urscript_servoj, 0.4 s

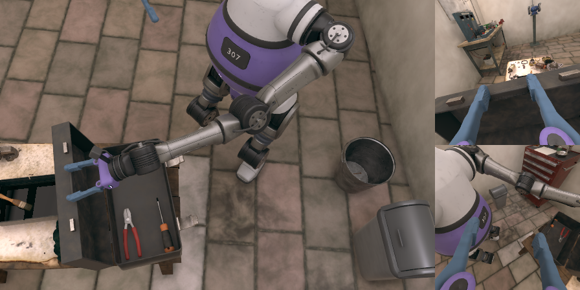R joints 66 49 -24 122 -53 89 -5, 326 -147 535, -14 79 -60, 98 2 -20, 100. L joints 71 -7 -37 27 -118 25 -31, 829 -13 344, 78 -54 -31, -57 -82 0, 69. Torso joints 256. Camera 892 447 1326, -38 -23 -90, -66 75 9
servoj([1.1477, 0.8492, -0.4150, 2.1302, -0.9322, 1.5550, -0.0860]) # right
rq_move(0) # right
servoj([1.2427, -0.1174, -0.6381, 0.4696, -2.0550, 0.4413, -0.5478]) # left
rq_move(78) # left
set_torso([0.256])

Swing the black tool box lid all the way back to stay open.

servoj([1.1474, 0.8485, -0.4159, 2.1292, -0.9331, 1.5552, -0.0867]) # right
servoj([1.2433, -0.1185, -0.6386, 0.4647, -2.0490, 0.4397, -0.5531]) # left
rq_move(27) # left
